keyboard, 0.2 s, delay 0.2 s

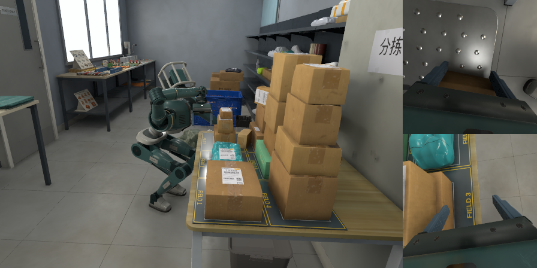R 17 476 1521, 5 82 -57, -100 0 -9, 100. L 189 1136 1922, -4 97 -26, -98 1 18, 96. Base. Camera 1307, 1 34 94, 100 -3 0

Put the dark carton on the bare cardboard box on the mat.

L> a3 f1 w16 e8
